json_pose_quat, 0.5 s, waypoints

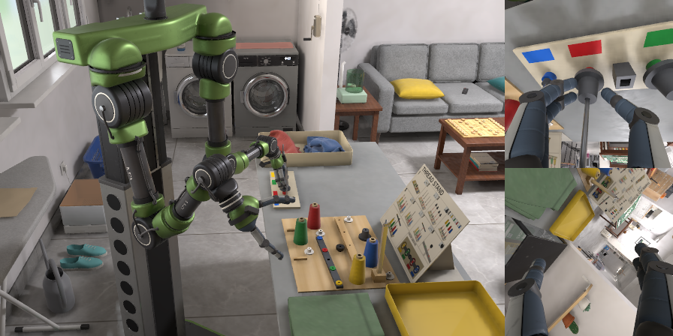R 541 -169 1230, 62 61 -50, -20 73 65, 126, tips 0 -75 146, 12 74 147, -12 74 147. L 145 647 870, 32 8 -94, -28 96 -2, 35, tips 0 27 146, 12 -25 147, -12 -25 147. Base. Camera 1007 -1124 1932, -45 77 -45, 87 50 0
{"right": {"position": [0.541, -0.169, 1.230], "rotation": [0.347, 0.028, 0.864, 0.363], "gripper": 0.126, "thumb": [0.000, -0.075, 0.146], "index": [0.012, 0.074, 0.147], "middle": [-0.012, 0.074, 0.147]}, "left": {"position": [0.145, 0.647, 0.870], "rotation": [0.165, -0.142, 0.976, 0.015], "gripper": 0.035, "thumb": [0.000, 0.027, 0.146], "index": [0.012, -0.025, 0.147], "middle": [-0.012, -0.025, 0.147]}, "base": [0.000, 0.000, 0.000]}

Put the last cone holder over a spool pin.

{"right": {"position": [0.540, -0.169, 1.231]}, "left": {"position": [0.152, 0.645, 0.995], "gripper": 0.037, "thumb": [0.000, 0.028, 0.146], "index": [0.012, -0.027, 0.147], "middle": [-0.012, -0.026, 0.147]}}
